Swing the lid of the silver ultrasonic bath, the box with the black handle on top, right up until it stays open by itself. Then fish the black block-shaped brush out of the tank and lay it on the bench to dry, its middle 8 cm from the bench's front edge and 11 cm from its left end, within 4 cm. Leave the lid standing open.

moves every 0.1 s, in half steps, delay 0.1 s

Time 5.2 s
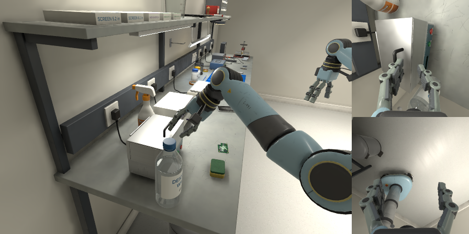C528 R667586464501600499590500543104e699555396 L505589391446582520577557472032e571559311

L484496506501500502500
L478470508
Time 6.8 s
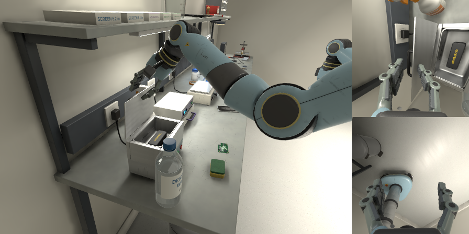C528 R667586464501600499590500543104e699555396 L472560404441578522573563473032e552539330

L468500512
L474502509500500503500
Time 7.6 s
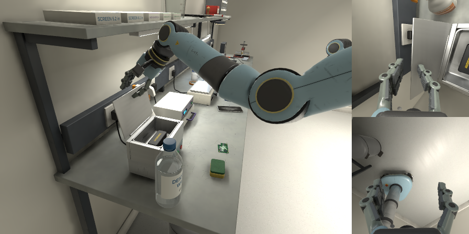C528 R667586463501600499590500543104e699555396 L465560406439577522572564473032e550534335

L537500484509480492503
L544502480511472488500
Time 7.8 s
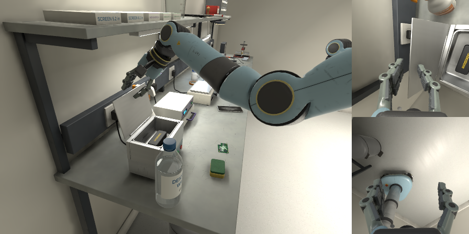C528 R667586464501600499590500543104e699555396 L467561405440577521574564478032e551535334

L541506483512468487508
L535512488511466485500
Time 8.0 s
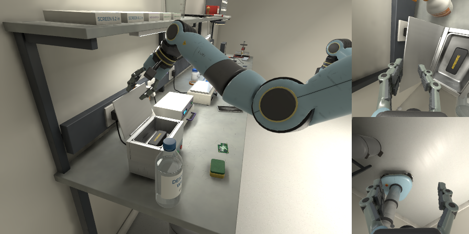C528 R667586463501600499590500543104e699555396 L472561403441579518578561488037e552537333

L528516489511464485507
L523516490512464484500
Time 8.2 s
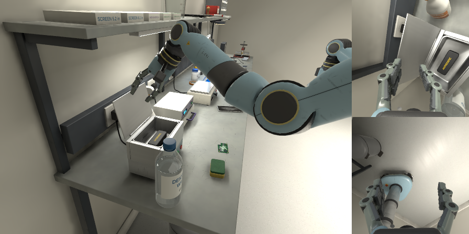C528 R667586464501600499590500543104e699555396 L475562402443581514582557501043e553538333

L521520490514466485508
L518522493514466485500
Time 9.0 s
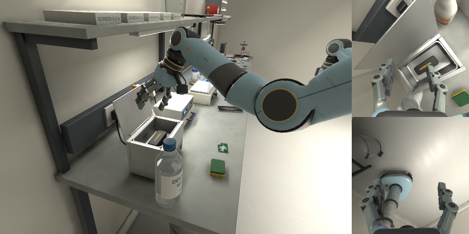C528 R667586463501600499590500543104e699555396 L482572399457590505578535551070e555538335

L516520494512466487508
L517520496514466485500
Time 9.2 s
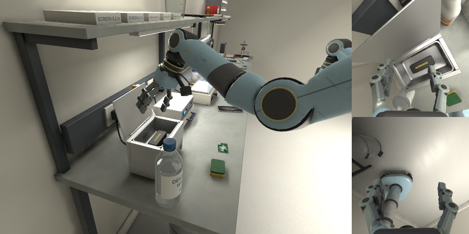C528 R667586463501600499590500543104e699555396 L484574399461592503573529562077e555538336

L516520494514466485509
L516520494512466487500
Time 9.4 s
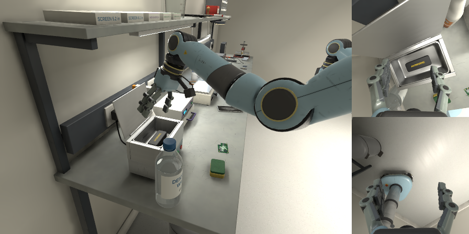C528 R667586464501600499590500543104e699555396 L486576398465594503566522572084e554538335

L516522494511466485508
L516522494511468485500
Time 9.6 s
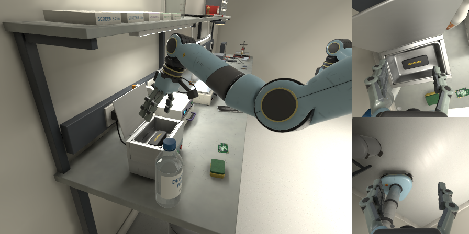C528 R667586463501600499590500543104e699555396 L487578398469595503557515581091e554538335

L516520494514468485507
L516520494512468487500
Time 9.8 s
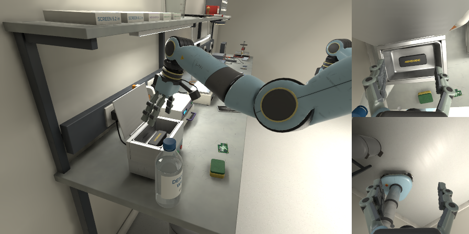C528 R667586464501600499590500543104e699555396 L489581397474596504548509587098e554538335

L513516494511472488500
L507510496506484492500
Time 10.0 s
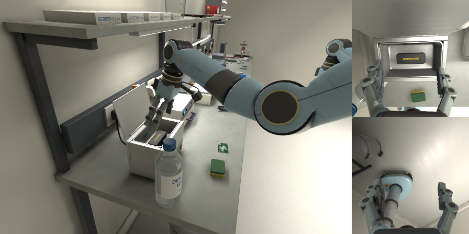C528 R667586463501600499590500543104e699555396 L491583397478597506537503593102e554538333

hold
hold
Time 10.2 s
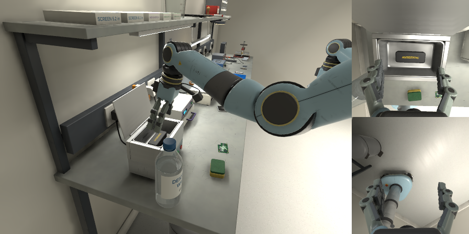C528 R667586463501600499590500543104e699555396 L491584396480598507533500594102e553539332

L501498502500500500500
hold
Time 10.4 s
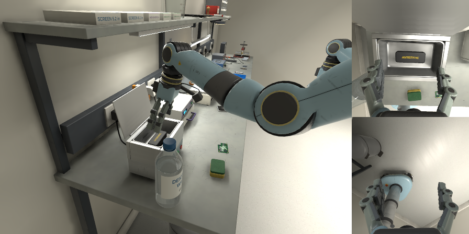C528 R667586464501600499590500543104e699555396 L491584396480598507533500594102e553539332

L500502500
L494518500
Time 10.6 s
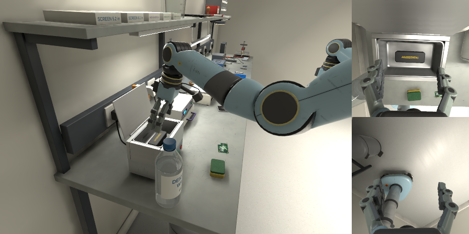C528 R667586464501600499590500543104e699555396 L491584397480598507533500594102e553538333

L491538502
L490554504
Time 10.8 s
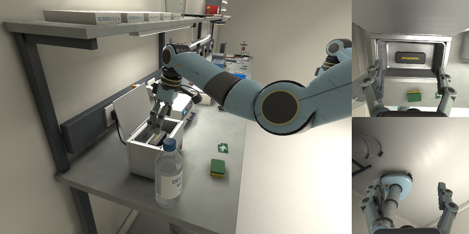C528 R667586463501600499590500543104e699555396 L490586397480598507533500594102e553538333

L487560503
L489558502
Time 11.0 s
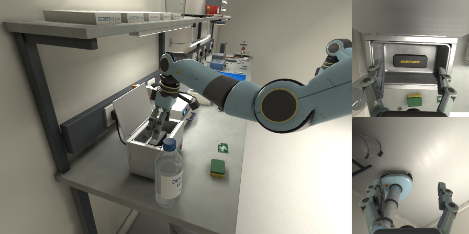C528 R667586464501600499590500543104e699555396 L489592397481598506533500594102e554538334

L491550502
L493540504
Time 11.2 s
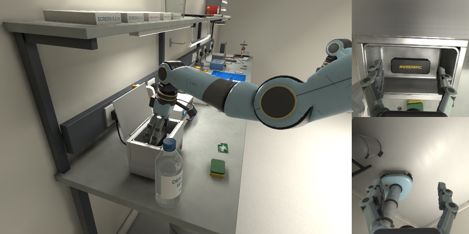C528 R667586464501600499590500543104e699555396 L488598397481598506533500594102e554537336

L494532502
L496520501
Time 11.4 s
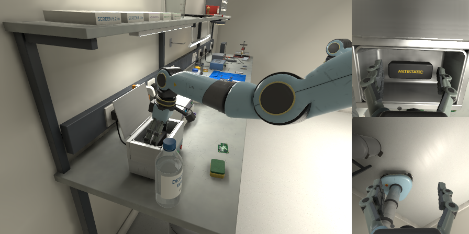C528 R667586463501600499590500543104e699555396 L487603398481598507533500594102e554536338

L500512500500500500481
L500504500
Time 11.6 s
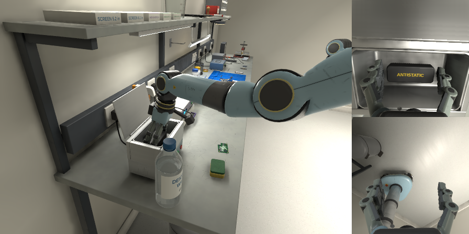C528 R667586464501600499590500543104e699555396 L486605398480598507533500594102e554535339

L500502500
hold
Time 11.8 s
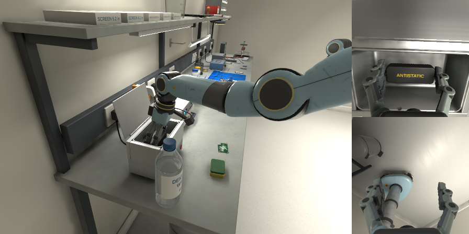C528 R667586463501600499590500543104e699555396 L487605398481598507533500594094e554535340

hold
hold
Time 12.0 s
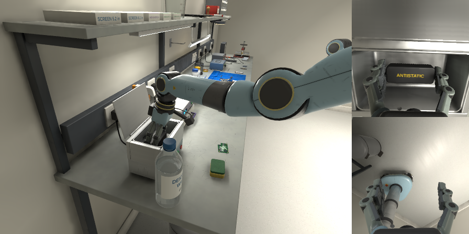C528 R667586463501600499590500543104e699555396 L487605398481598507533500594094e554534340

L500498500
L500486500
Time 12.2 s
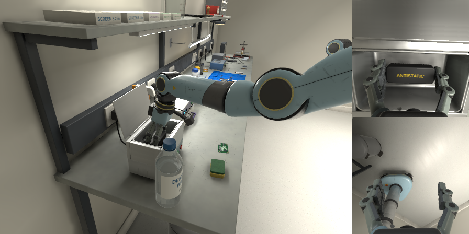C528 R667586463501600499590500543104e699555396 L486605398481598507533500594093e554534340

L500470500
L500450500
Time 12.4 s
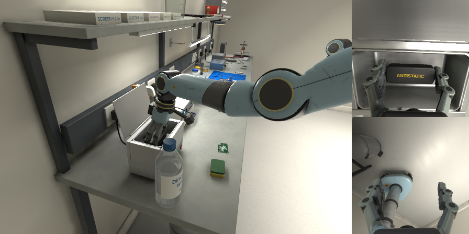C528 R667586464501600499590500543104e699555396 L486604398480598507533500594093e554535340

L502438499
L503430497
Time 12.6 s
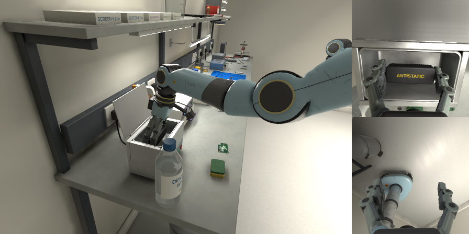C528 R667586464501600499590500543104e699555396 L486598398480598507533500594093e554535338

L508432493
L513446494500500500500
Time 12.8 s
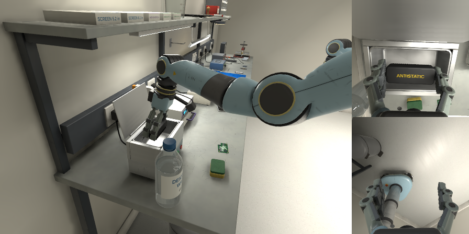C528 R667586464501600499590500543104e699555396 L487591398480598507533500594093e553536337

L518464493
L513482494
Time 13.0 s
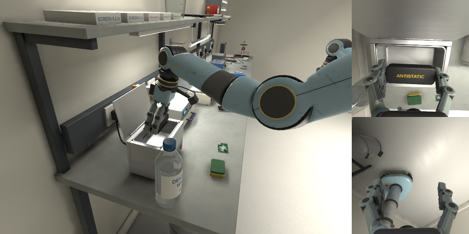C528 R667586463501600499590500543104e699555396 L489586397480598507533500594093e553537335

hold
hold
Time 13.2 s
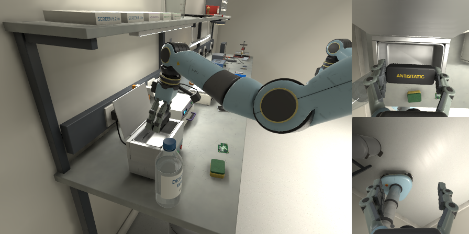C528 R667586463501600499590500543104e699555396 L490584397480598507533500594093e553538333

hold
L520498493
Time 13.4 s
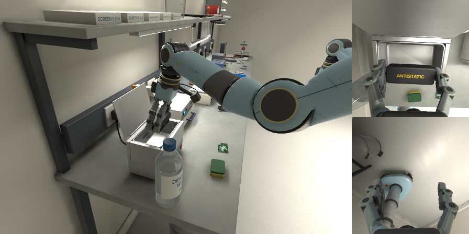C528 R667586464501600499590500543104e699555396 L490584397480598507533500594093e553538333

L542500482
L570502468
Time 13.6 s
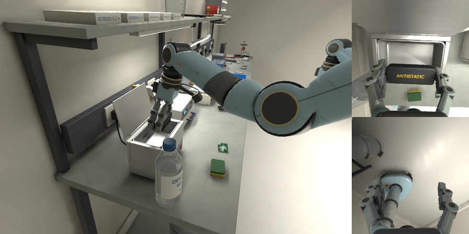C528 R667586464501600499590500543104e699555396 L492584396480598507533500594093e553539332

L589502460
L600506453
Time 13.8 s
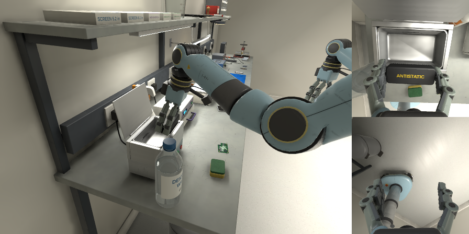C528 R667586464501600499590500543104e699555396 L500584392479598507533500594093e556544327

L600512450
L593524443
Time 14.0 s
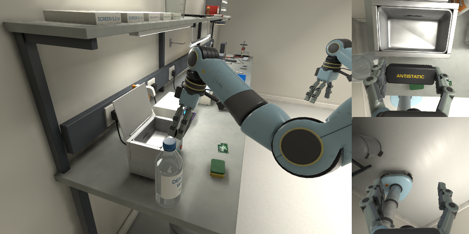C528 R667586463501600499590500543104e699555396 L510585388479598507533500594093e559550319

L583540436
L563560432
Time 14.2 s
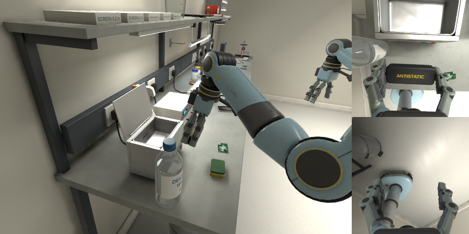C528 R667586464501600499590500543104e699555396 L520588382479598507533500594093e563554311

L546574431
L533584429
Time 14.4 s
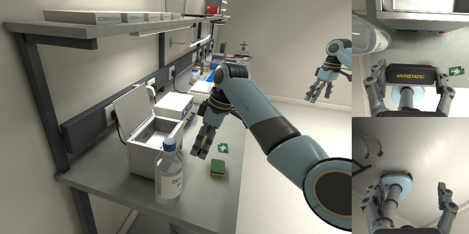C528 R667586463501600499590500543104e699555396 L526595375480598507533500594093e566557302

L525586428
L522584436
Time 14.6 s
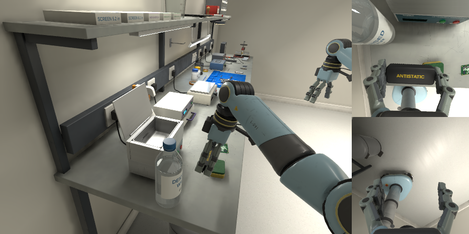C528 R667586464501600499590500543104e699555396 L529604367480598507533501594093e569558293

L518580447
L511570470
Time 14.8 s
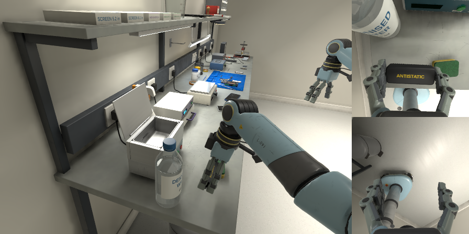C528 R667586463501600499590500543104e699555396 L531612361480598507533500594093e572558285

L505558488
L500542497
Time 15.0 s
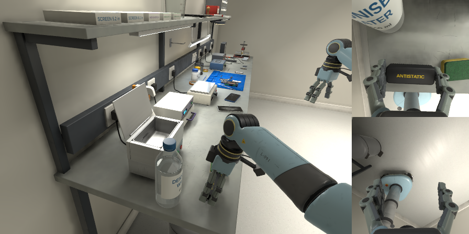C528 R667586463501600499590500543104e699555396 L532620358480598507533500594093e574559282

L502530499
L502514499
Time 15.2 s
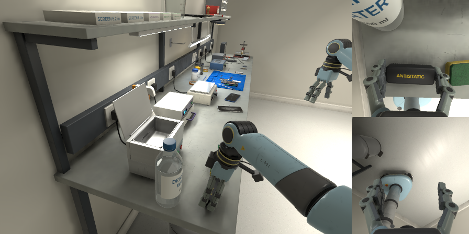C528 R667586464501600499590500543104e699555396 L532624358480598507533500594093e576560283

L502508499
hold
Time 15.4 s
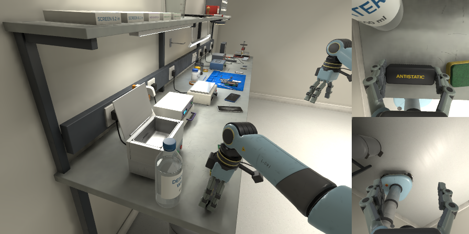C528 R667586463501600499590500543104e699555396 L532624358480598506533501594093e577561284

hold
L500506497500500500510
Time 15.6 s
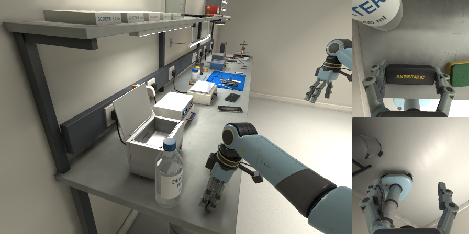C528 R667586463501600499590500543104e699555396 L532624358480598507533500594092e577561283

hold
hold
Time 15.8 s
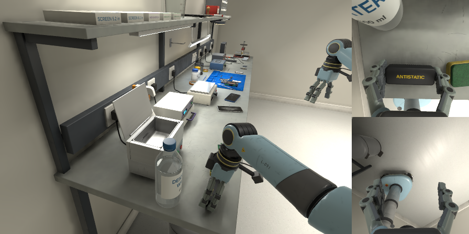C528 R667586463501600499590500543104e699555396 L532625358480598507534500594098e577561283

hold
L500494500
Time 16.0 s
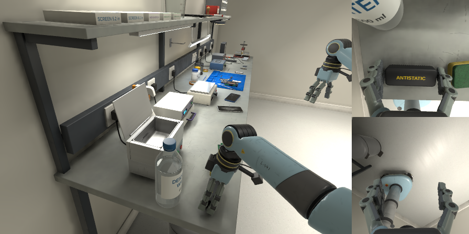C528 R667586463501600499590500543104e699555396 L532625358480598507533500594103e577561283

L503482500
L506468498
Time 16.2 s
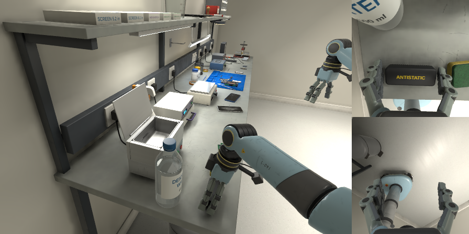C528 R667586463501600499590500543104e699555396 L532625358480598507533500594104e577561283

L510450496
L513436494
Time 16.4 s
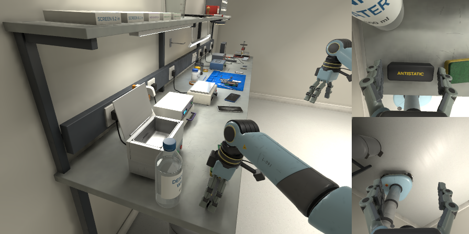C528 R667586464501600499590500543104e699555396 L532621358480598507533500594104e576560282

L515426493
L515426495
